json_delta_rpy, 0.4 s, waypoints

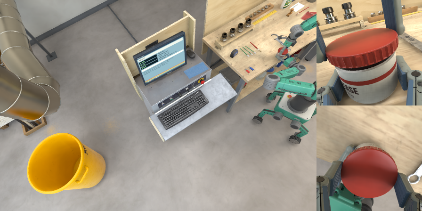R 419 -40 157, 1 0 -100, -18 -98 -1, 75. L 419 -39 108, 86 -51 -9, -51 -86 1, 69. Base. Camera 471 1408 1545, 36 -27 -89, -79 -60 -14

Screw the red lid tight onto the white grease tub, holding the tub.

{"right": {"position": {"x": -1.6, "y": 0.4, "z": -5.5}, "rotation": {"roll": -0.3, "pitch": 0.5, "yaw": 0.0}, "grip": 0.55}, "left": {"position": {"x": 0.3, "y": -0.7, "z": -0.4}, "grip": 0.52}, "base": {"forward": -0.1, "left": 0.1, "turn_left": 0.0}}
